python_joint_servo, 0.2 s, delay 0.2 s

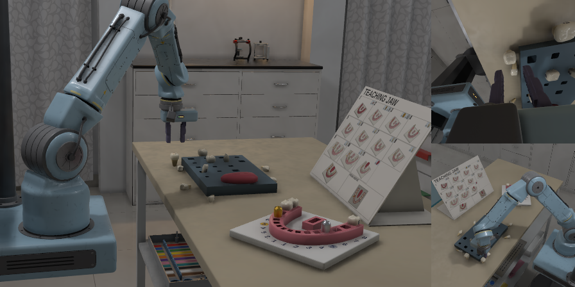R joints -30 35 27 101 -35 56 -41, 397 389 87, 0 1 -100, 100 3 0, 31. Torso joints 523. Base. Camera 41 -1372 494, 26 94 -23, 96 -26 3
arm.servo_j([-0.523, 0.617, 0.474, 1.760, -0.610, 0.981, -0.709])
arm.gripper.move(0.031)
torso.move(0.523)
base.move(0.000, 0.000, 0.000)

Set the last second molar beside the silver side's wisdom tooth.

arm.servo_j([-0.533, 0.645, 0.460, 1.772, -0.610, 0.943, -0.675])
